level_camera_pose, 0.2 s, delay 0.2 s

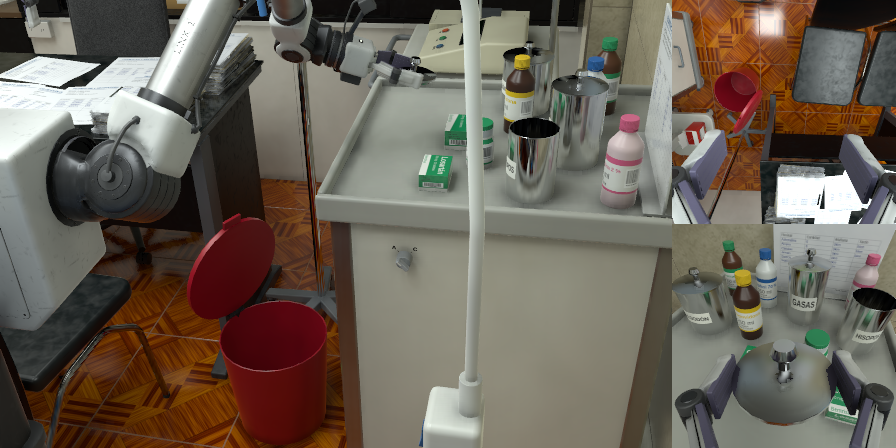R 112 502 1287, 94 34 -2, 1 -6 -100, 82. L -663 431 1473, 0 100 0, -97 0 24, 96. Camera 1740, -3 53 85, 100 6 0
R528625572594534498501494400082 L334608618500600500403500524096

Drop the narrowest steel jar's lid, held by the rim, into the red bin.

R508629591589542519524492403070
